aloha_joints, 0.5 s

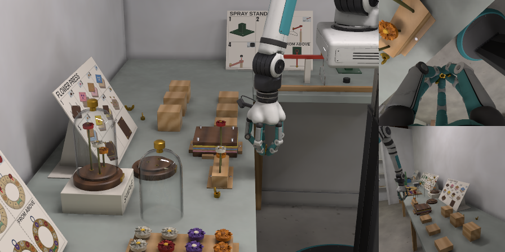R joints -50 44 117 0 18 -123, 344 343 88, 1 1 -100, -99 12 -1, 13, tips 0 -12 144, 12 -6 144, 9 13 145, -9 12 145, -12 -6 144. Torso joints 864. Base. Camera 409 1856 730, 9 -93 -35, -100 -9 -1
[-0.876, 0.760, 2.050, 0.006, 0.318, -2.148, 0.08, 0.000, -0.012, 0.144, 0.012, -0.006, 0.144, 0.009, 0.013, 0.145, -0.009, 0.012, 0.145, -0.012, -0.006, 0.144, 0.864, 0.000, 0.000, 0.000]

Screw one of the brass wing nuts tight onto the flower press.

[-0.588, 0.678, 2.138, -0.011, 0.320, -2.673, 0.00, 0.000, -0.006, 0.139, 0.003, 0.002, 0.138, -0.001, -0.001, 0.134, 0.001, 0.000, 0.136, -0.002, 0.001, 0.138, 0.864, 0.000, 0.000, 0.000]
